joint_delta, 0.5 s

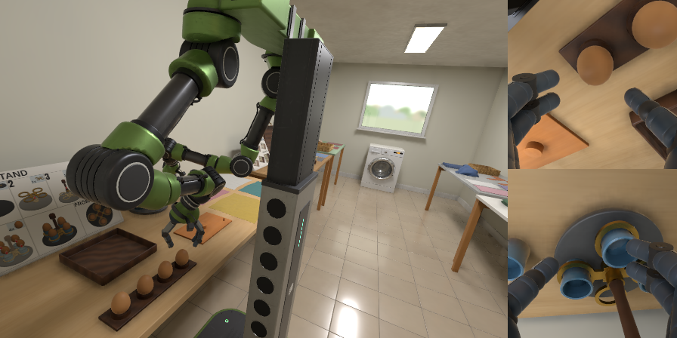R joints -27 10 92 -37 -102 -77, 530 -62 921, 17 11 -98, -16 98 9, 61, tips 0 -40 145, 12 38 146, -12 38 146. L joints -84 -57 137 -33 -103 -44, 153 220 914, 10 -9 -99, 64 77 -1, 59, tips 0 38 145, 12 -38 146, -12 -37 146. Torso joints 728. Base. Camera -336 763 1381, 42 -87 -26, -88 -46 11

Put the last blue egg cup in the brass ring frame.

R582437592597495643501i500501500m500500500 L503499500499502498501t500500500i500500500m500500500 B500500500
